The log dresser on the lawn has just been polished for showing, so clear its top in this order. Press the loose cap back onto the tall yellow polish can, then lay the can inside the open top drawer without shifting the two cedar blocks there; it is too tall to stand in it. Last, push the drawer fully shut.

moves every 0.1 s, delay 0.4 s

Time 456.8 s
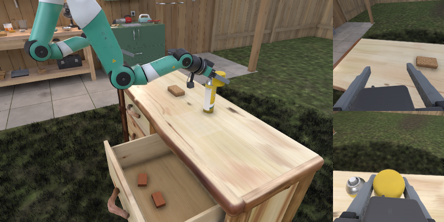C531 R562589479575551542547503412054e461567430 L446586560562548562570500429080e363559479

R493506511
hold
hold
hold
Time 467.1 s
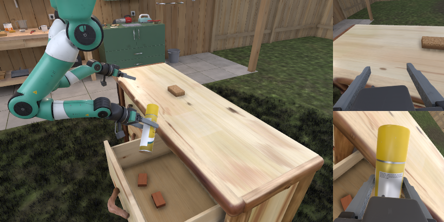C531 R481641443566566536575449457056e385582405 L445621560562548562570500429080e364594479

R517553464487504511500
R525547460489506511500
R530543456491507511500
R533538454492508511500
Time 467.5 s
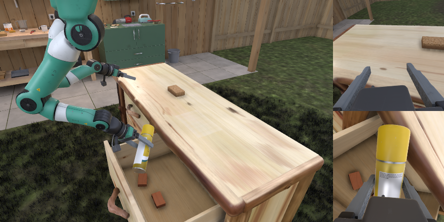C531 R478662434558578522580450469056e389587422 L445621560562548562570500429080e364594479

R533533456493509510500
R529526462495508508500
R523519471496506506500
R516512480498505505500
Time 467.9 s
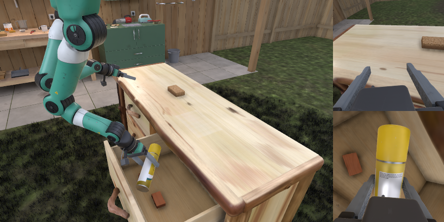C531 R486679421549587509584456469056e406598430 L446621560563548561570500429080e364594479

R510508487498503503500
R506504492499502502500
hold
hold
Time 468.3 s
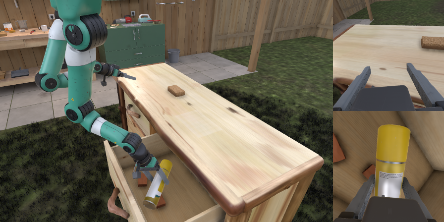C531 R495687410541591501585462464056e420603427 L446621560563548561570500429080e364594479

hold
R509506491499502502500
R518513481498505505500
R530522470497509507500
